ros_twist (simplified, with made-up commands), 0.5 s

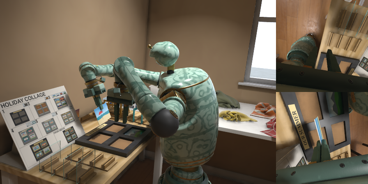R 496 40 170, -37 3 -93, -89 27 37, 1. L 325 371 236, 1 1 -100, 96 -29 0, 26. Base. Camera 151 1371 605, 11 -96 -24, -99 -12 6

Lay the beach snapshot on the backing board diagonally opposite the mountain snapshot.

right_twist: {linear: {x: -0.030, y: 0.101, z: -0.114}, angular: {x: 0.00, y: 0.10, z: 0.00}}
right_gripper: {position: 0.000}
left_twist: {linear: {x: 0.000, y: 0.000, z: 0.000}, angular: {x: 0.00, y: 0.00, z: 0.00}}
left_gripper: {position: 0.026}
cmd_vel: {linear: {x: 0.000, y: 0.000}, angular: {z: 0.000}}
